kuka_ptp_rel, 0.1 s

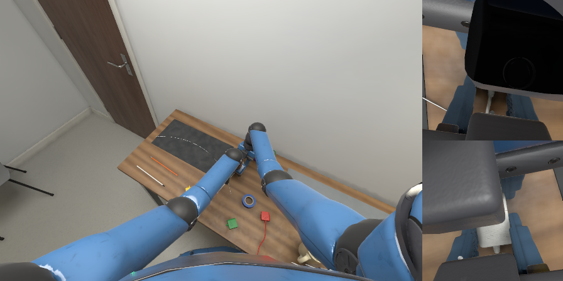R joints 6 32 47 13 -95 -141, 548 -215 18, -25 26 -93, 72 69 0, 38. L joints -42 32 47 1 -64 -4, 514 -180 16, 18 -18 -97, -72 -69 -1, 38. Torso joints 770. Base. Camera 103 -8 867, 59 -6 -81, -11 -99 0

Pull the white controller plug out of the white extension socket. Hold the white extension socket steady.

R: PTP_REL {A1 0.00, A2 -0.14, A3 0.24, A4 0.03, A5 -0.08, A6 0.03}
R: GRIP(28.5)
L: PTP_REL {A1 -0.01, A2 -0.18, A3 0.32, A4 0.00, A5 -0.14, A6 0.01}
L: GRIP(0.0)
